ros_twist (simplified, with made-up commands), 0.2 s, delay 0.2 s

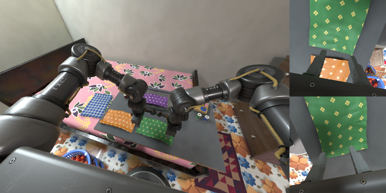R 403 -74 820, 5 1 -100, 99 -11 5, 50. L 425 115 820, 5 -1 -100, -99 12 -5, 50. Base. Head 12 47. Camera 128 17 1396, 67 15 -73, 21 -98 0

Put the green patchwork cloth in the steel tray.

right_twist: {linear: {x: -0.024, y: -0.007, z: -0.003}, angular: {x: 0.02, y: 0.04, z: 0.02}}
right_gripper: {position: 0.050}
left_twist: {linear: {x: -0.024, y: -0.005, z: -0.007}, angular: {x: -0.01, y: 0.03, z: 0.03}}
left_gripper: {position: 0.050}
cmd_vel: {linear: {x: 0.000, y: 0.000}, angular: {z: 0.00}}
head: {pan: 0.00, tilt: 0.00}
